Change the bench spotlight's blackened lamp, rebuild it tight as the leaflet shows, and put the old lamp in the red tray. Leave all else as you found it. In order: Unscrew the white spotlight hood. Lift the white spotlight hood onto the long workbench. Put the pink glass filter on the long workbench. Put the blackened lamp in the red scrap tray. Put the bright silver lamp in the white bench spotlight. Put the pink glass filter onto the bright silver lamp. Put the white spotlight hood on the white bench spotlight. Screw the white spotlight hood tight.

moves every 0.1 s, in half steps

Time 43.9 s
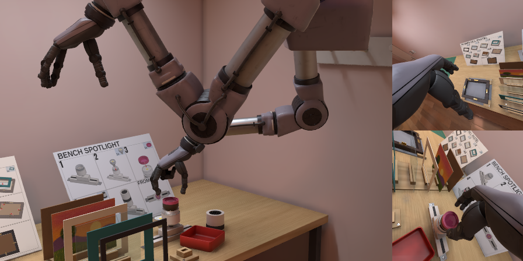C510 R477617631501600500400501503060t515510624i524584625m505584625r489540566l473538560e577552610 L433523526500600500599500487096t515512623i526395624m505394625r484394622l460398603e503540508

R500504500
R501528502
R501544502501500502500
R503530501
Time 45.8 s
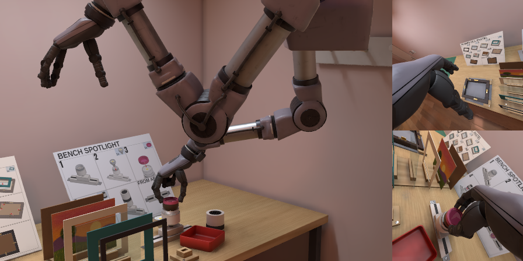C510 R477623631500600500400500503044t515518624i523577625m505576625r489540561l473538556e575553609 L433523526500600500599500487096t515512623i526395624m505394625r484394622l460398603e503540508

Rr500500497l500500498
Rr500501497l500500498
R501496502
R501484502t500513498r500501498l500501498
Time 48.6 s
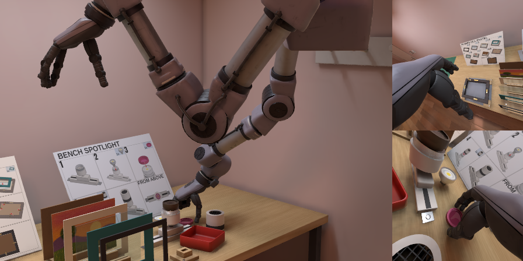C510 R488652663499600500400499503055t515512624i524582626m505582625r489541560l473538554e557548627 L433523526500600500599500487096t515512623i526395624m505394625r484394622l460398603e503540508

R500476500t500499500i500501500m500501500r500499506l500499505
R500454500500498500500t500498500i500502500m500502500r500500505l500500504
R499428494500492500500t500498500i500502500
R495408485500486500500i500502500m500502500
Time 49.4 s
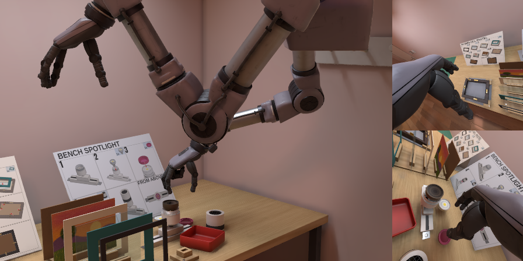C510 R483621651500600501401500486060t515510624i524584626m505584625r489540566l473538559e578543631 L433523526500600500599500487096t515512623i526395624m505394625r484394622l460398603e503540507

R468456411497484499500
R469476408497484499500
R474502424498486501500
R482518449500490500500
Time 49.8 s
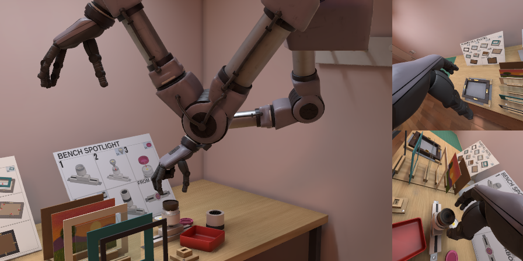C510 R477618633500600500403500475060t515510624i524584626m505584625r489540566l473538559e577549621 L433523526500600500599500487096t515512623i526395624m505394625r484394622l460398603e503540508

R490514474
hold
hold
hold
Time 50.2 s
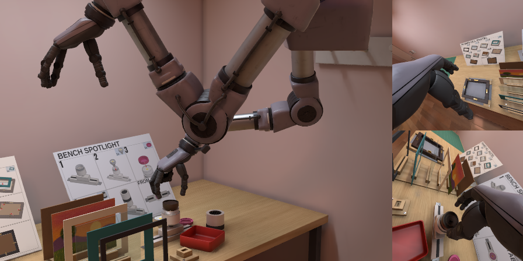C510 R477619631500600500403500474060t515510624i524584626m505584625r489540566l473538559e575550618 L433523526500600500599500487096t515512623i526395624m505394625r484394622l460398603e503540508

R501530502
R502554504t500502500i500499500m500498500
R501542502t500505500i500496500m500495500
hold
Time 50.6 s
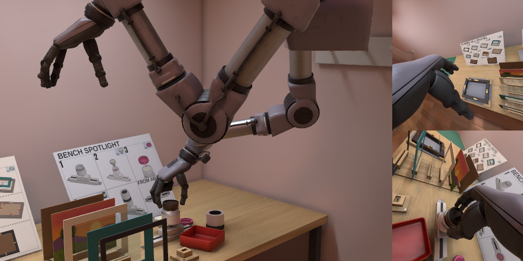C510 R477627631500600500403500474054t515513624i524582626m505581625r489540566l473538559e572551616 L433523526500600500599500487096t515512623i526395624m505394625r484394622l460398603e503540508

Rt500504500i500495500m500495500
Rt500504500i500495500m500495500
Rt500504500i500495500m500495500
R500500500t500504500i500499500m500500499
Rt500500499i500499500m500499500
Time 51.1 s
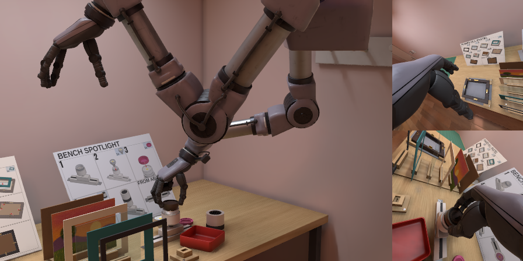C510 R477627631500600500403500474046t515517625i523578626m505578625r489540566l473538559e572552616 L433523526500600500599500487096t515512623i526395624m505394625r484394622l460398603e503540508

Rt501513498i499493499m500493498r500500499l500500499
Rt502526494i499485497m500486496r500500497l500500497
Rt503535490i498481496m500482495
Rt503533490m500483495r500500497
Rt504534489i498480495m500481494r500500497l500500498
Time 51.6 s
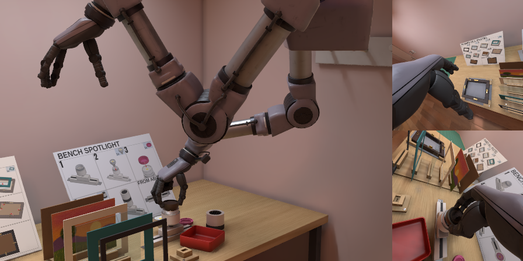C510 R477627631500600500403500474042t515519624i523577625m505576625r489540562l473538556e572552616 L433523526500600500599500487096t515512623i526395624m505394625r484394622l460398603e503540508

Rl500500498
Rr500500497l500500498
Ri498481496l500501498
R500496500r500501497l500501498
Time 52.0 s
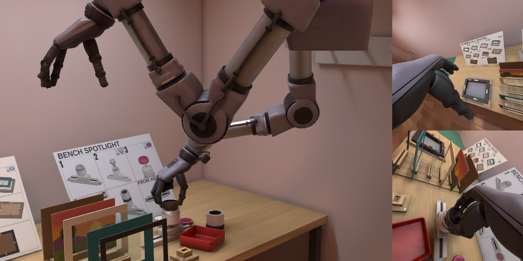C510 R477627631500600500403500474042t515519624i523576625m505576625r489540559l473538553e572552616 L433523526500600500599500487096t515512623i526395624m505394625r484394622l460398603e503540508

R500492500
R500486500r500501498l500501498
R500484500
R500478500
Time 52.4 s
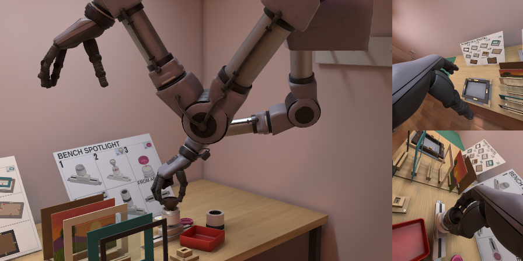C510 R477623631500600500403500474042t515519624i523576625m505576625r488541557l472539551e573551616 L433523526500600500599500487096t515512623i526395624m505394625r484394622l460398603e503540508

R500474500r500502499l500501499
R500470500
R500468500
R500480500
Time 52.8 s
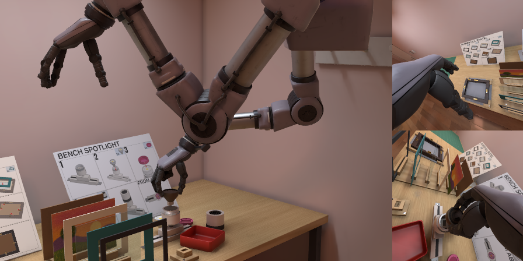C510 R477617631500600500403500474042t515519624i523576625m505576625r488543556l472540551e575550618 L433523526500600500599500487096t515512623i526395624m505394625r484394622l460398603e503540508

hold
R500500500
hold
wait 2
R522484491504494507500t503530491i499482496m500484495
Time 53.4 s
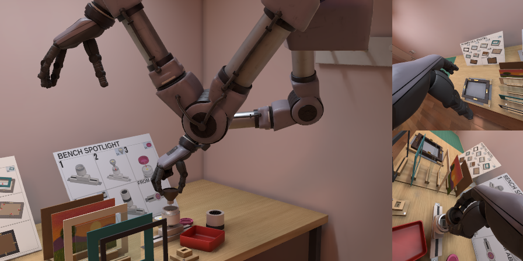C510 R477617631500600500403500474042t515519624i523576625m505576625r488543556l472540551e575550619 L433523526500600500599500487096t515512623i526395624m505394625r484394622l460398603e503540508

R546472480507488514500t503528492i499484497m500485496
R575486468511484519500t503526493i499485497m500486496
R593510459517480525500t503524494
R594544461518480527500i499486498m500487497
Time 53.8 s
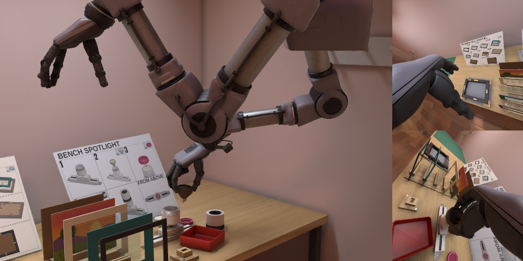C510 R491614625485599508408489462042t515519624i523576625m505576625r488543556l472540551e595544617 L433523526500600500599500487096t515512623i526395624m505394625r484394622l460398603e503540507

R579568466517480525500t502523495
R546568480516484519500t502522495i499487498m500488497
R524562490513488514500
R513556494511490513500i499488498m500489497
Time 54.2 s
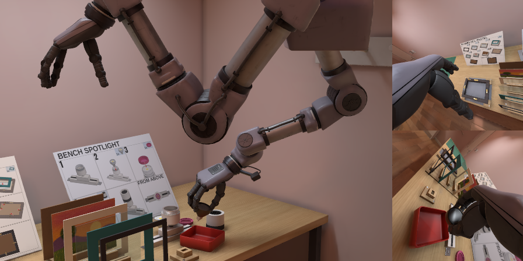C510 R502628621469594517416481450042t515518624i523576626m505575625r488543556l472540551e602543610 L433523526500600500599500487096t515512623i526395624m505394625r484394622l460398603e503540507

R511556495510490511500
R507564496505494506500t502522495
R500566500
R498542501
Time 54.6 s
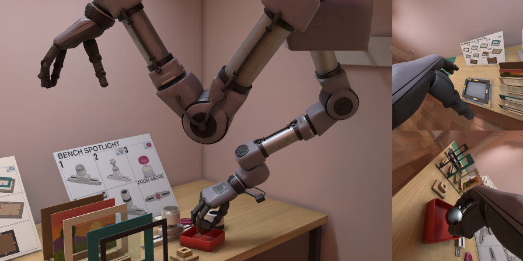C510 R503642620463591520419479446042t515518624i523576626m505575625r488543556l472540551e596546611 L433523526500600500599500487096t515512623i526395624m505394625r484394622l460398603e503540508

Rt501517497i499491499m500492498
R503500501500498500500t500506499i500497499m500497499
R500500500500496500500t500499500i500501500m500501500
R500500500
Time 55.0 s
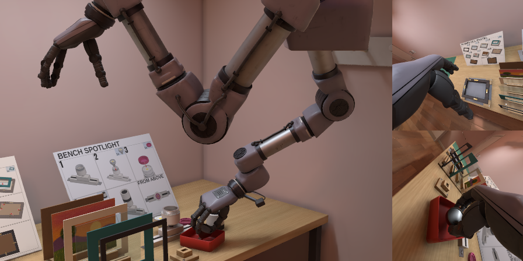C510 R503644620462591519420479444045t515517624i523577625m505576625r488543556l472540551e594546612 L433523526500600500599500487096t515512623i526395624m505394625r484394622l460398603e503540508

Ri500501500m500501500
Rt500499500i500501500m500501500
Rt500498500i500503500m500503500
Rt500493500i501506500m500506500r500499503l500499502
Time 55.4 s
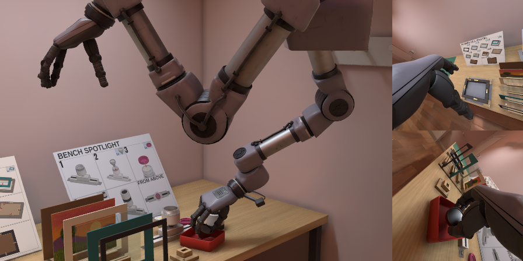C510 R503644620463591519420479444048t515515624i523579626m505578625r488543556l472540551e594546612 L433523526500600500599500487096t515512623i526395624m505394625r484394622l460398603e503540508

Rt500495500i500504500m500505500r500498506l501498505
Rt500497500m500502500r500497507l501497506
Ri500499500r500498506l500498505
Rr500499504l500500504
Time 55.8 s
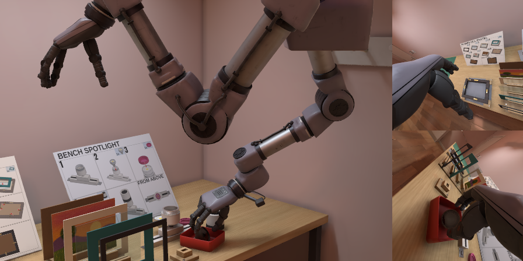C510 R503644620463591519420479444057t515511624i524583626m505582625r489540563l473537557e594546612 L433523526500600500599500487096t515512623i526395624m505394625r484394622l460398603e503540508

Rt500501500r500500503
hold
Rl500500501
hold
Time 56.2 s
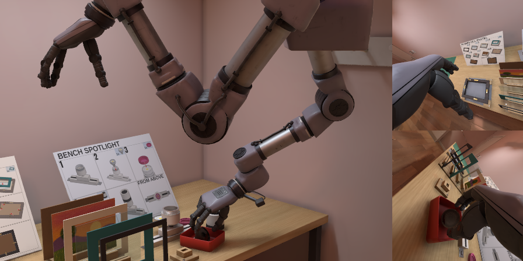C510 R503644620463591519420479444056t515511624i524582626m505582625r489540566l473538559e594546612 L433523526500600500599500487096t515512623i526395624m505394625r484394622l460398603e503540508

hold
hold
hold
hold
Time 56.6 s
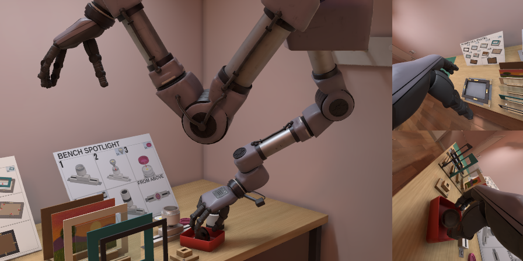C510 R503644620463591519420479444056t515511624i524582626m505582625r489540566l473538560e594546612 L433523526500600500599500487096t515512623i526395624m505394625r484394622l460398603e503540508

hold
R500470500t500499500i500502500m500502500
R496442502499500498500t500498500
R482434513497496490500
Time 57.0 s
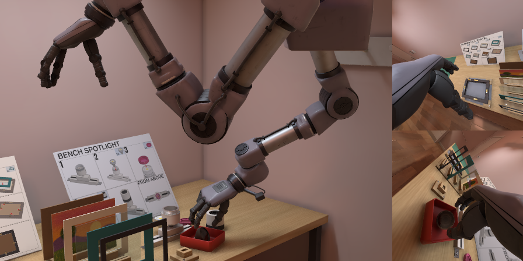C510 R503638620463591519420479444058t515511624i524583626m505584625r489540566l473538560e598544611 L433523526500600500599500487096t515512623i526395624m505394625r484394622l460398603e503540507

R459432526497494484500
R438438541495492480500
R426450549491492478500
R417460554490492476500
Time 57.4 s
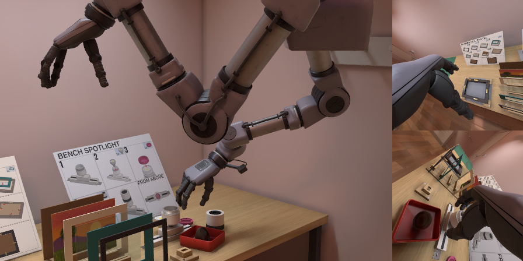C510 R492625628476596512421488440059t515510624i524584626m505584625r489540566l473538560e591544621 L433523526500600500599500487096t515512623i526395624m505394625r484394622l460398603e503540508

R414472555491490478500
R414488557489490478500
R418504556489490478500
R434530543490492480500
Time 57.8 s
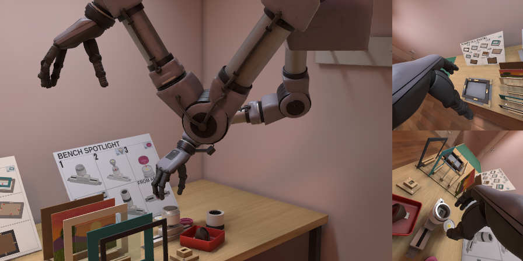C510 R474622640492600504424496435060t515510624i524584626m505584625r489540566l473538560e565546630 L433523526500600500599500487096t515512623i526395624m505394625r484394622l460398603e503540508

R455552526492494484500
R479564512497496488500
R495560503500498496500
R504540498
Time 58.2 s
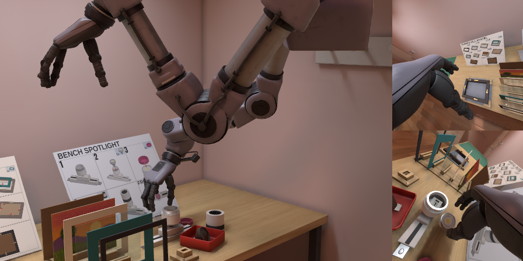C510 R468634644501600499427500432060t515510624i524584626m505584625r489540566l473538560e544546627 L433523526500600500599500487096t515512623i526395624m505394625r484394622l460398603e503540508

R502514499
hold
hold
R501526502
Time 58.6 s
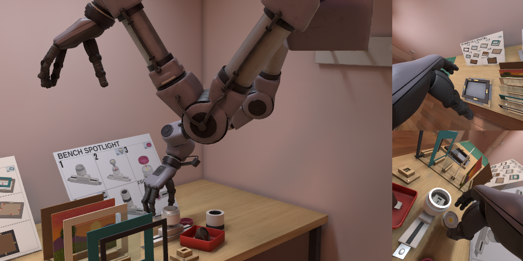C510 R468636643500600500426500432060t515510624i524584626m505584625r489540566l473538560e543546626 L433523526500600500599500487096t515512623i526395624m505394625r484394622l460398603e503540508

R499548503
R497536499501500502500t500504500i500497500m500496500
Rt500505500i500496500m500495500
Rt500505500i500495500m500495500
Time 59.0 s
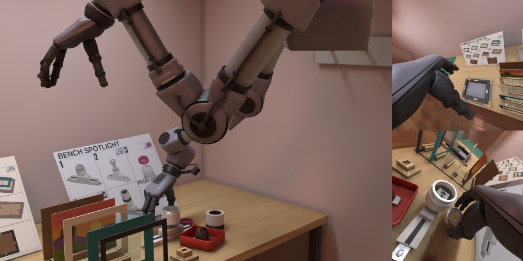C510 R468643644500600500427500432054t515512624i524582626m505581625r489540566l473538560e535545625 L433523526500600500599500487096t515512623i526395624m505394625r484394622l460398603e503540508

Rt500504500i500495500m500495500
Rt500504500i500495500m500495500
Rt500504500i499495500m500495500
Rt500499500i499494500m500499500
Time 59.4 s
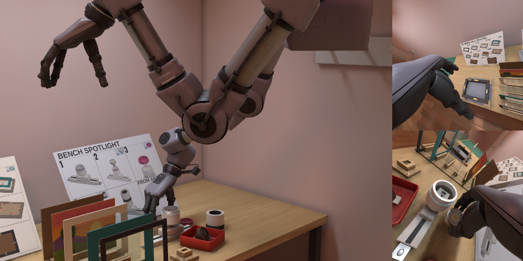C510 R468643644500600500427500432046t515515625i523576626m505576626r489540566l473538560e535545625 L433523526500600500599500487096t515512623i526395624m505394625r484394622l460398603e503540508

Rt501512498i500494499m500495498r500500499l500500499
Rt502527494i499489497m500489496r500500497l500500497
Rt504538489i499484496m500484495
Rr500500497
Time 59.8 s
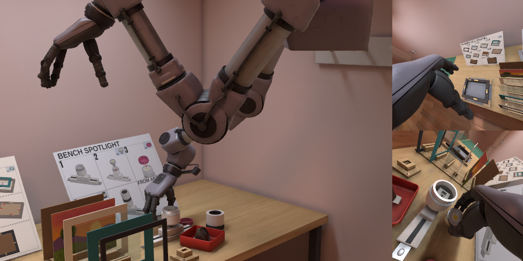C510 R468643644500600500426500432043t515517624i523575625m505575625r489540564l473538557e535545625 L433523526500600500599500487096t515512623i526395624m505394625r484394622l460398603e503540508

Rt504536489i499482496m500482495r500500497l500500498
Rl500500498
Rr500500497l500500498
Rm500482494l500500498
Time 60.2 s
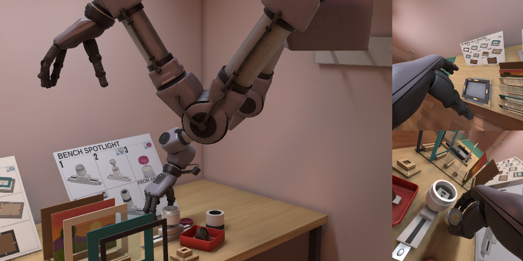C510 R468643644500600500426500432042t515518624i523575625m505575625r489540560l473538555e535545625 L433523526500600500599500487096t515512623i526395624m505394625r484394622l460398603e503540508

R501484502r500501497l500501498
R501456502
R501440502500508500500
R499438503502522499500r500501498l500501498
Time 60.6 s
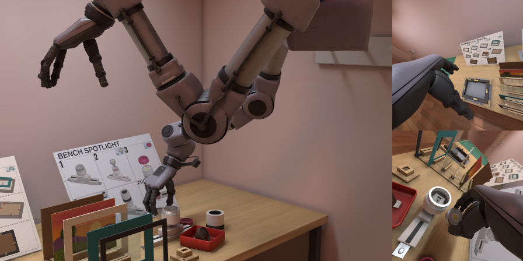C510 R468635644500600501425500434042t515518624i523575625m505575625r488541557l473539553e545547627 L433523526500600500599500487096t515512623i526395624m505394625r484394622l460398603e503540507

R498438501502532499500
R503438496502534499500
R509442487502534499500
R515446475502534499500
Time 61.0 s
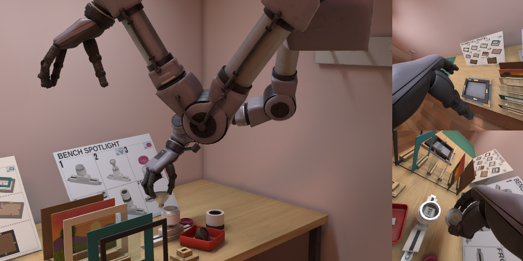C510 R469621643501600502411502454042t515518624i523575625m505575625r488542556l472539551e560548627 L433523526500600500599500487096t515512623i526395624m505394625r484394622l460398603e503540507

R522454467503534501500
R526466458503536501500
R529486455502534499500
R525508461502532499500
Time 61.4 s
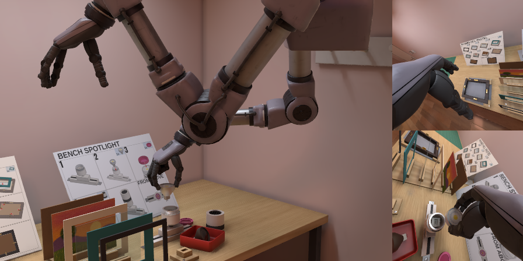C510 R474614635502600504402503479042t515518624i523575625m505575625r488542556l472539551e573550619 L433523526500600500599500487096t515512623i526395624m505394625r484394622l460398603e503540507

R517524472501524502500
R509536487501510502500
R502530499
R500514500
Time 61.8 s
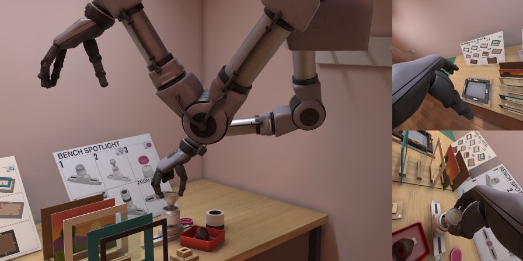C510 R477620631502600505401502490042t515518624i523575625m505575625r488542556l472539551e575552611 L433523526500600500599500487096t515512623i526395624m505394625r484394622l460398603e503540508

hold
R500500500
hold
R498502501
